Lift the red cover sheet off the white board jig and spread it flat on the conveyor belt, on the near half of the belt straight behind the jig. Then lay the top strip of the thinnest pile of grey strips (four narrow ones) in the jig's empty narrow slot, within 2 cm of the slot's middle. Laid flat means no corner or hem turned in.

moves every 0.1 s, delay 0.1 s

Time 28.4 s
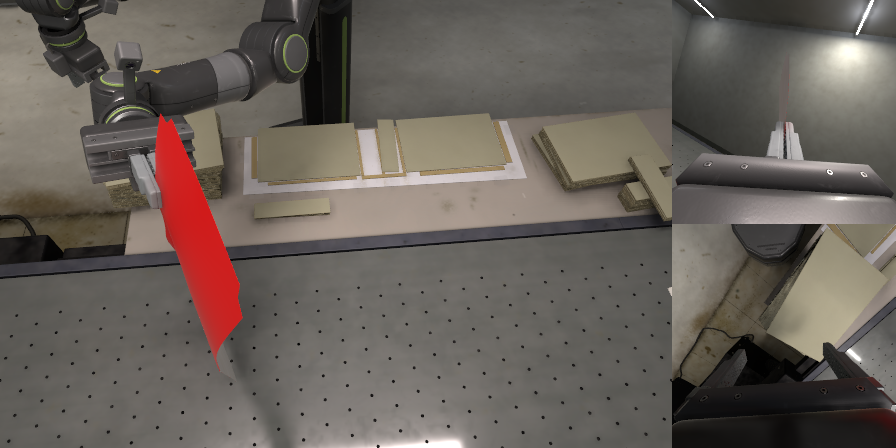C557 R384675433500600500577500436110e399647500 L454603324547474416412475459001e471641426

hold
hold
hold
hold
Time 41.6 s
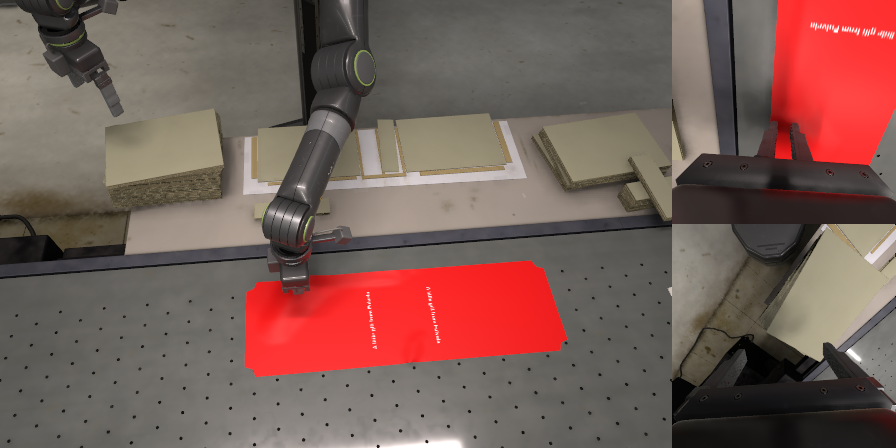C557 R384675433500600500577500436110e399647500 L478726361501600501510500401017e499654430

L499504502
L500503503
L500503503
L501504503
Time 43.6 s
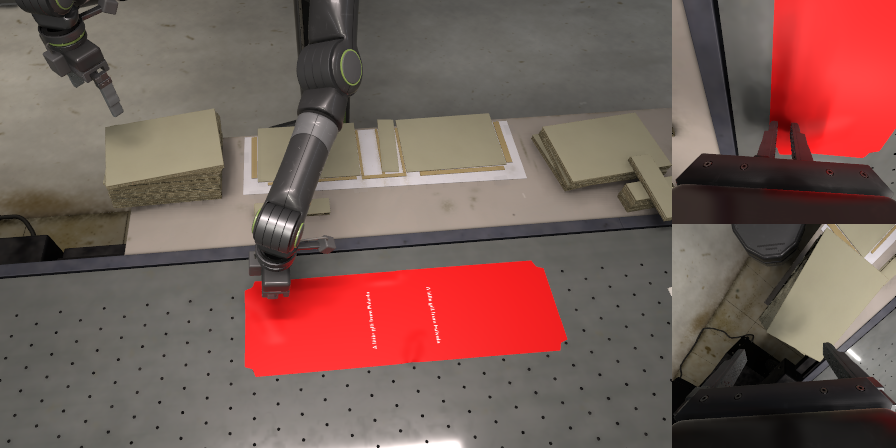C557 R384675433500600500577500436110e399647500 L462728360483599499510500401017e492652428

L483489504500500506500
L489482509500500503500
L498480519500500500500
L506483531500500497500
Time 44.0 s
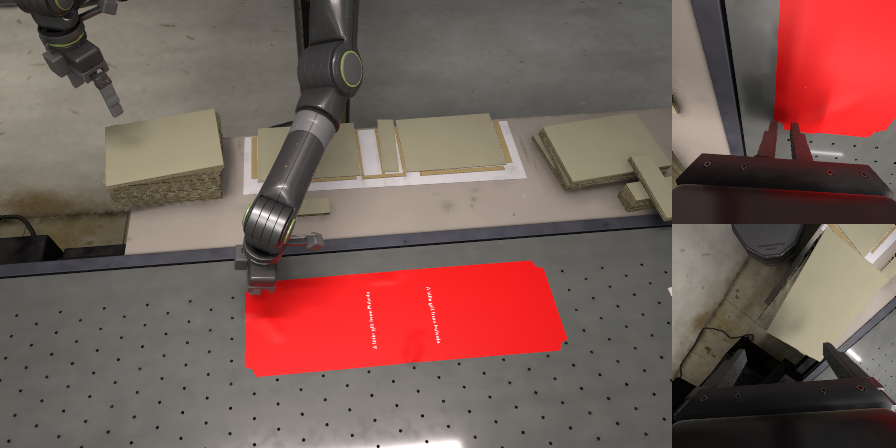C557 R384675433500600500577500436110e399647500 L457723361477597499510501401017e493654430

L513488543500500494500
L517493551501500492500
L518498554501500491500
L518502553501499492500
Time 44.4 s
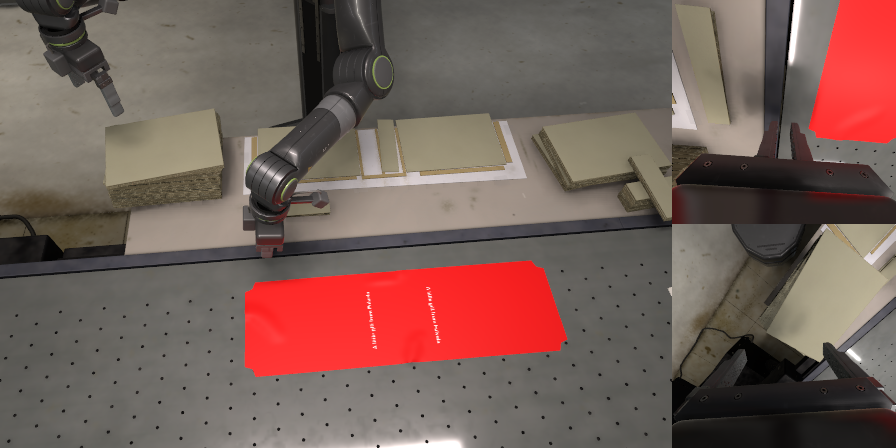C557 R384675433500600500577500436110e399647500 L464719383489599499510500401017e511669445

L517505552501499493500
L516507549501500493500
L513507539501500494500
L510505528501500496500
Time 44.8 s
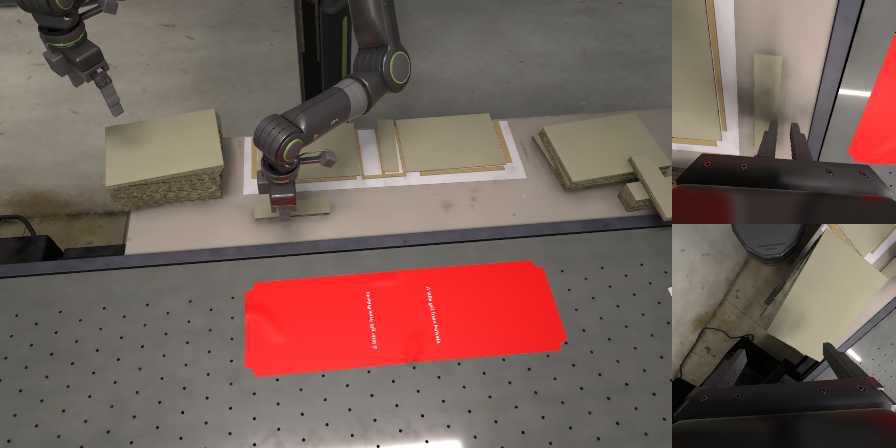C557 R384675433500600500577500436110e399646500 L470722403498600499511499401017e519677459

L505502515
hold
L500499502
hold
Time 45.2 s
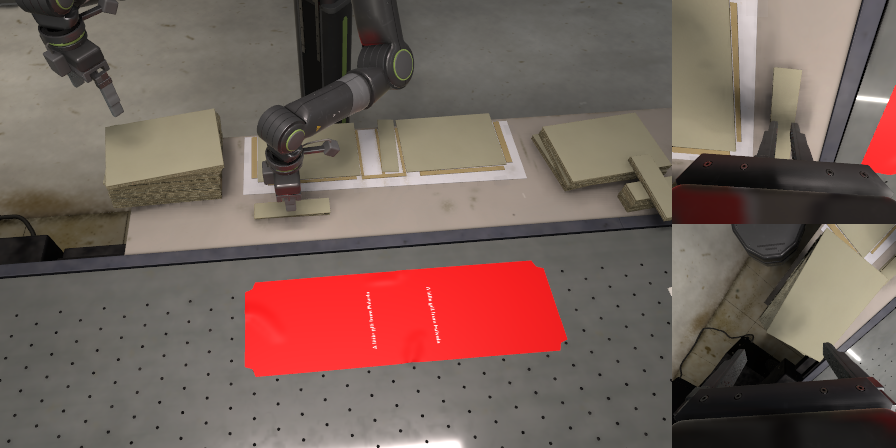C557 R384675433500600500577500436110e399646500 L472722406500600500511500401017e520678461

hold
L500501501
L501503501500499500500
L501503501
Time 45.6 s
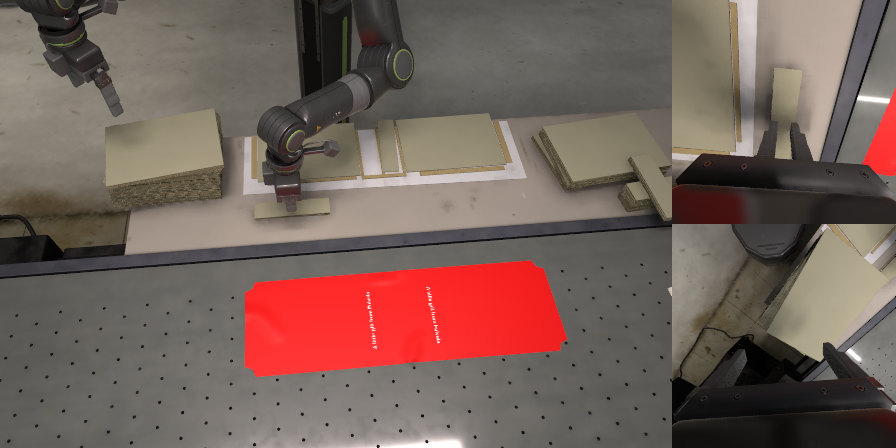C557 R384675433500600500577500436110e399646500 L472723406500600500511500401017e520678461

L501503502
L501503502
L501503501
L500503501
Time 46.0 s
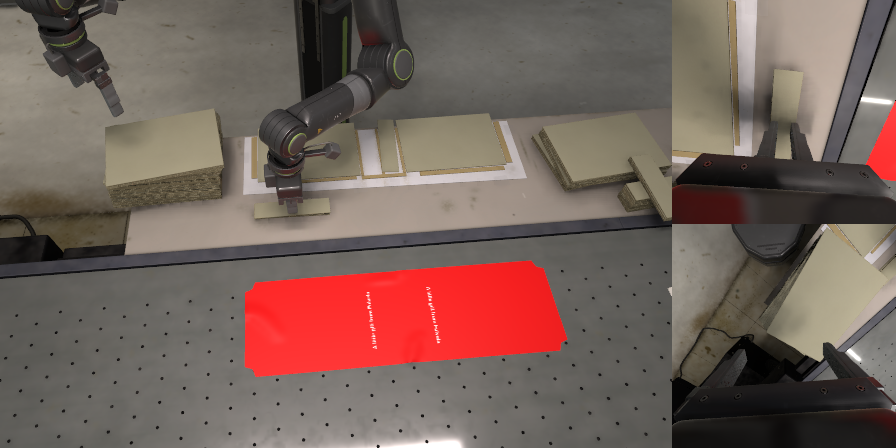C557 R384675433500600500577500436110e399646500 L473725406500600500512500401017e520678462

L500504502
L500504502
L500504501
L500505501
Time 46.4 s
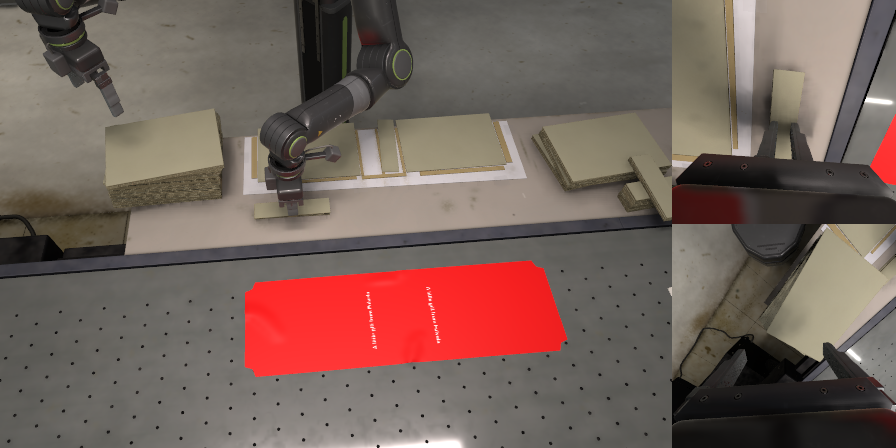C557 R384675433500600500577500436110e399646500 L472727407500600500512500401017e520679463

L500499501
hold
hold
hold
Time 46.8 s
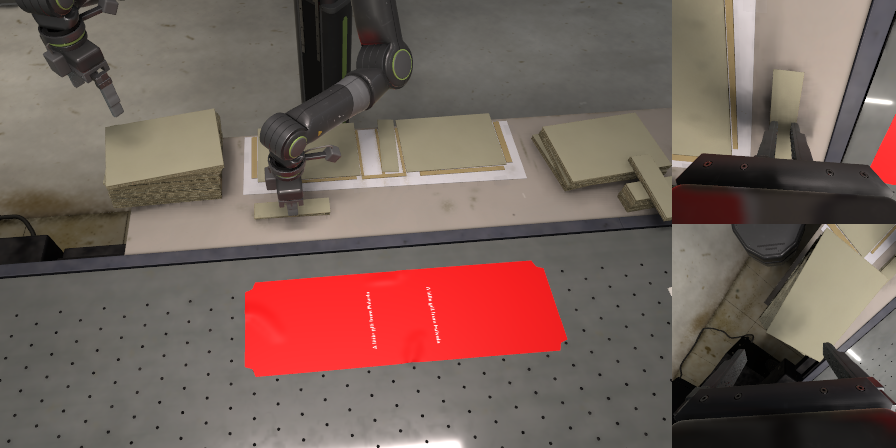C557 R384675433500600500577500436110e399646500 L472727407500600500512500401017e520679463

hold
hold
L500498501
L500497501500500499531
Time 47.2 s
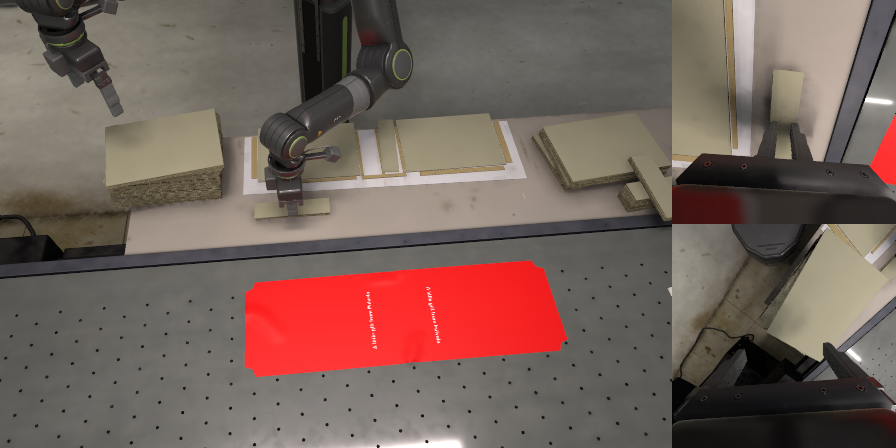C557 R384675433500600500577500436110e399646500 L472727407500600500512500401017e520679463

hold
hold
L500498501
hold
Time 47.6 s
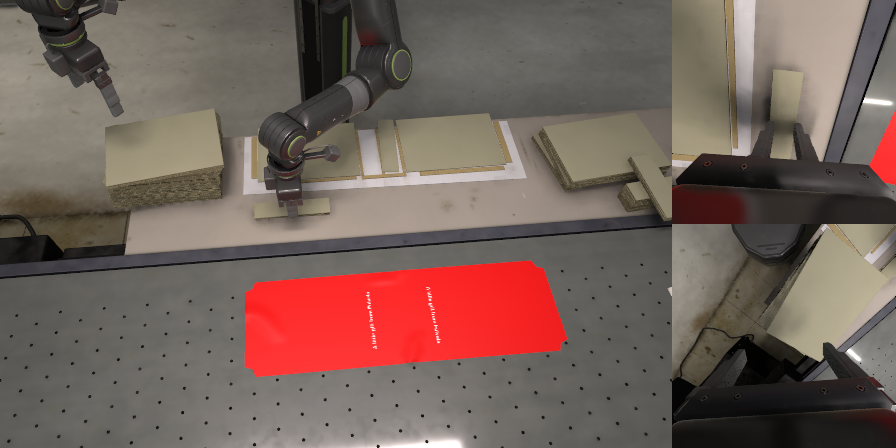C557 R384675433500600500577500436110e399646500 L472726406501600500512500401041e520678462

hold
hold
L500501501
L500502502
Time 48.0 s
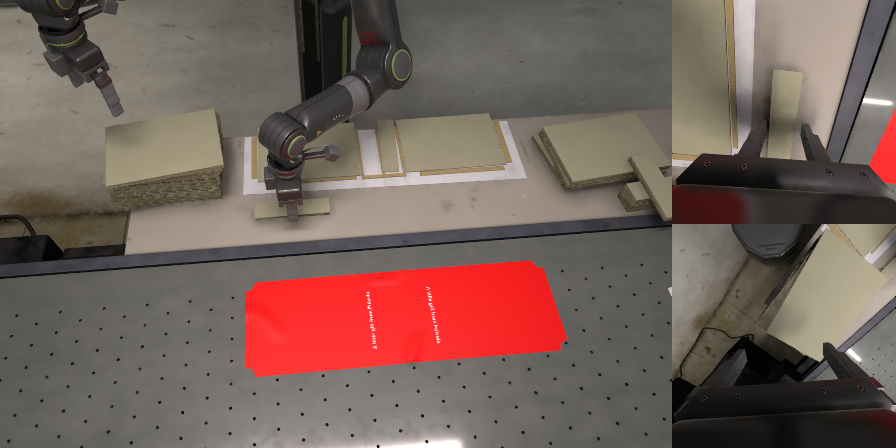C557 R384675433500600500577500436110e399646500 L473726406501600500512500401048e520678462

L500501502
hold
hold
hold
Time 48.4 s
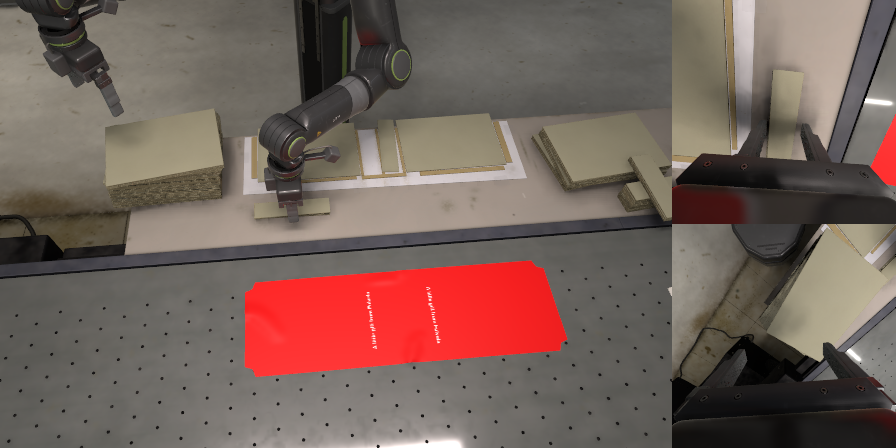C557 R384675433500600500577500436110e399646500 L473727406501600500512500401048e519679463

L500499501
L500500500
hold
hold
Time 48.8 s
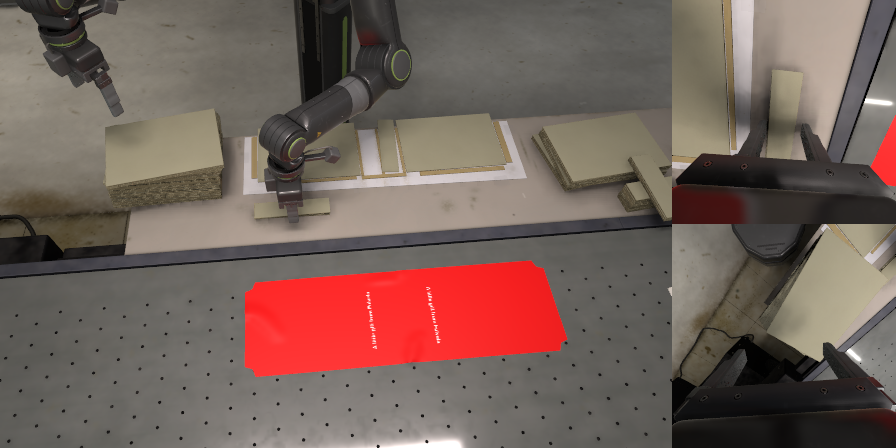C557 R384675433500600500577500436110e399646500 L473727406501600500512500401048e519679462

hold
L500498501
L500498501500500500483
hold
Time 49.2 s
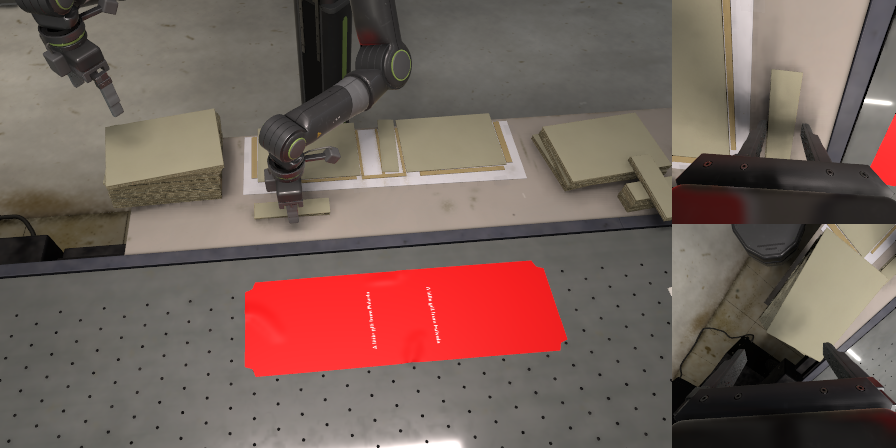C557 R384675433500600500577500436110e399646500 L473727406501600500512500401048e519679462

hold
hold
hold
hold
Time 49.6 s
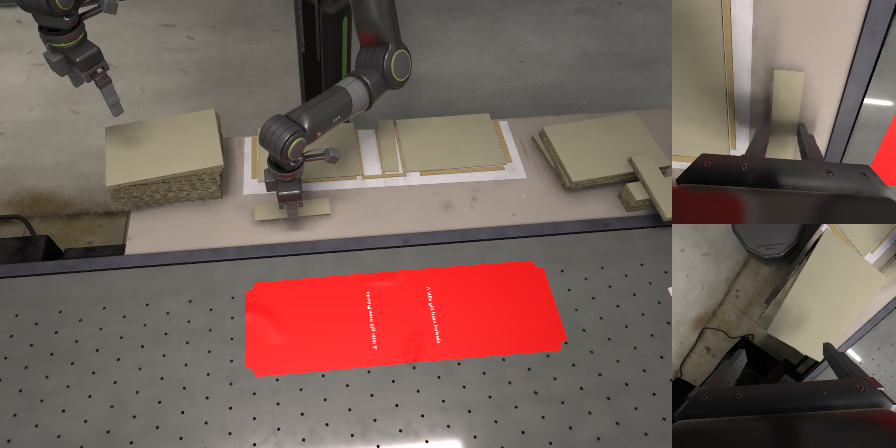C557 R384675433500600500577500436110e399646500 L473727406501600500512500401037e519679462

L500497502
L501489503500498500500
L504482505500496500500
L510483513500489500500
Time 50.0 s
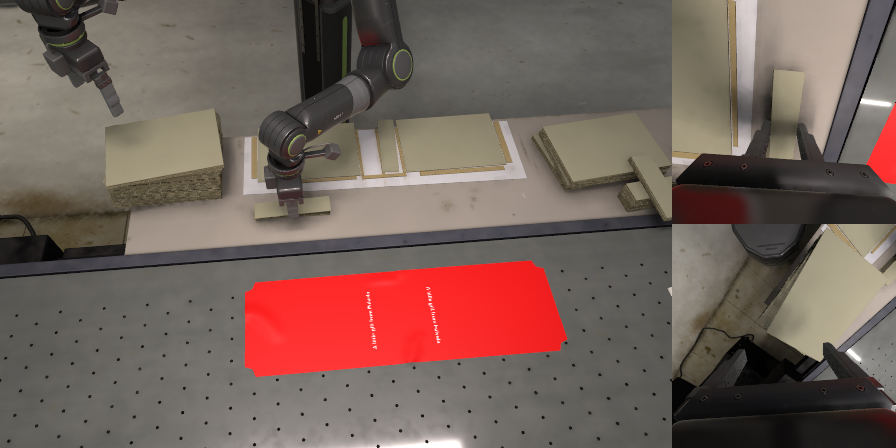C557 R384675433500600500577500436110e399646500 L473724406501600500514500401037e520678462

L517489521500480500500
L523495526500475501500
L526498529500472501500
L526499530500471500500
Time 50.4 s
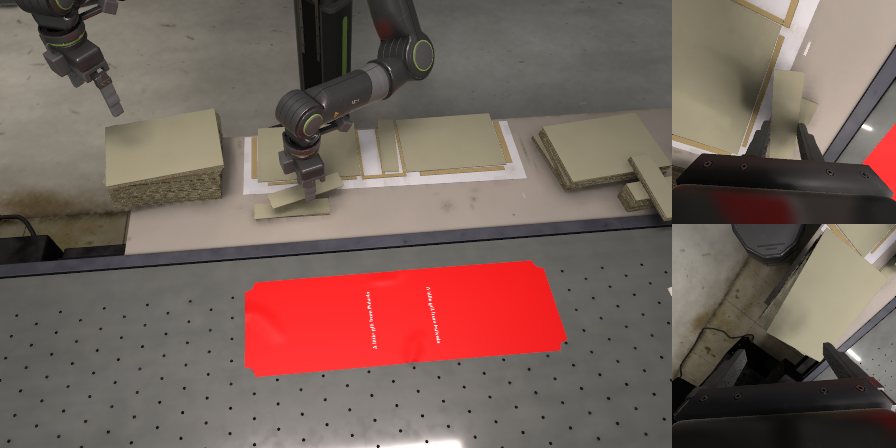C557 R384675433500600500577500436110e399646500 L481720415500600500543500410037e531676466

L525499530501470500500
L525499530501470500500
L526499530500471500500
L526499529500471500500
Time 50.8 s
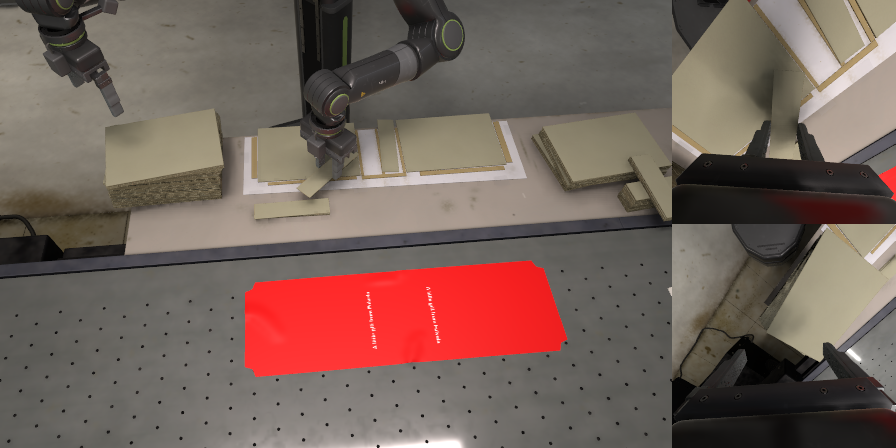C557 R384675433500600500577500436110e398646500 L494720430500600500582500443037e550671478

L526499530500470500500
L526499530500470500500
L525500529500471500500
L523504526500476500500
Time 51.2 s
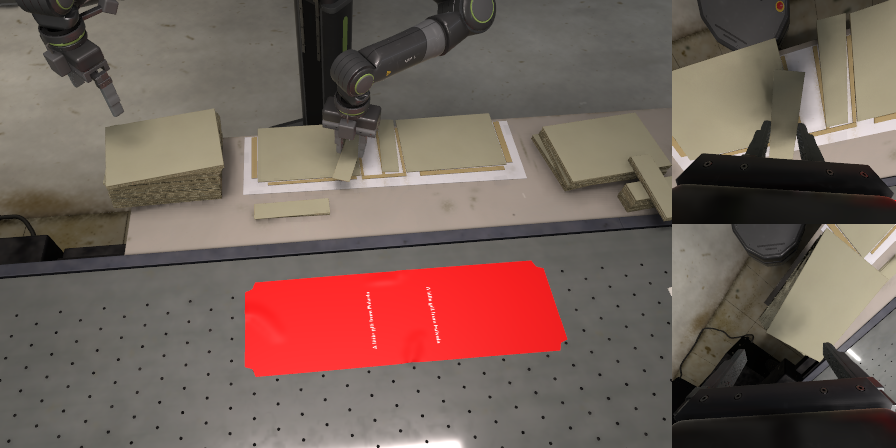C557 R384675433500600500577500436110e398646500 L506720442500600500599500484037e564661487

L520509523500481500500
L516512520500485500500
L513512516500489500500
L508507509500494500500
